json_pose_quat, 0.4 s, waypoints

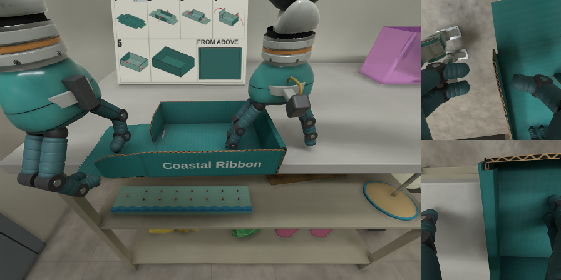R 441 -111 823, 1 -9 -100, -2 100 -9, 126, tips 0 -75 146, 12 74 146, -12 74 146. L 365 154 841, 1 -6 -100, 97 -24 2, 45, tips 0 32 129, 12 -31 130, -12 -31 130. Base. Head 0 40. Camera 191 0 1036, 77 0 -64, 0 -100 0
{"right": {"position": [0.441, -0.111, 0.823], "rotation": [0.004, -0.011, 0.999, -0.043], "gripper": 0.126, "thumb": [0.000, -0.075, 0.146], "index": [0.012, 0.074, 0.146], "middle": [-0.012, 0.074, 0.146]}, "left": {"position": [0.365, 0.154, 0.841], "rotation": [0.028, 0.786, 0.618, -0.015], "gripper": 0.045, "thumb": [0.000, 0.032, 0.129], "index": [0.012, -0.031, 0.130], "middle": [-0.012, -0.031, 0.130]}, "base": [0.000, 0.000, 0.000], "head": [0.000, 0.696]}

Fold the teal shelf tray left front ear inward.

{"right": {"position": [0.440, -0.115, 0.810], "rotation": [0.002, -0.007, 0.997, -0.077], "gripper": 0.118, "thumb": [0.000, -0.075, 0.145], "index": [0.012, 0.065, 0.150], "middle": [-0.012, 0.067, 0.149]}, "left": {"position": [0.405, 0.144, 0.831], "rotation": [0.029, 0.836, 0.548, -0.013], "gripper": 0.046, "thumb": [0.000, 0.032, 0.130]}}
